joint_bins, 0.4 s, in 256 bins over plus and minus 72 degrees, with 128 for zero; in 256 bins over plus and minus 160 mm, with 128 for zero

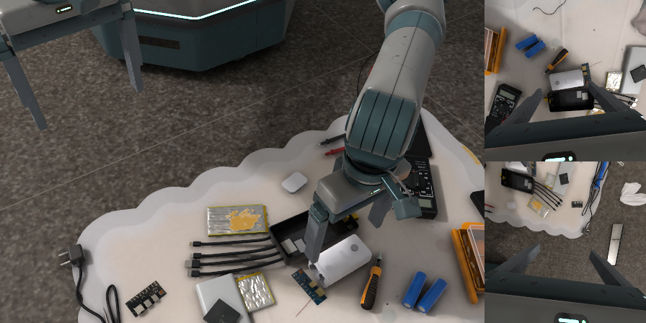R joints 90 -1 -87 65 -92 93 19, 669 93 296, 0 -1 -100, 73 -69 0, 128. L joints 46 42 -37 69 54 -95 54, 662 478 78, -1 0 -100, 69 -72 0, 118. Torso joints 28. Camera 1084 409 737, -62 -15 -77, -24 97 0

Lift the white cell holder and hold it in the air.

128 128 128 127 128 128 145 255 127 127 128 125 128 130 127 235 128
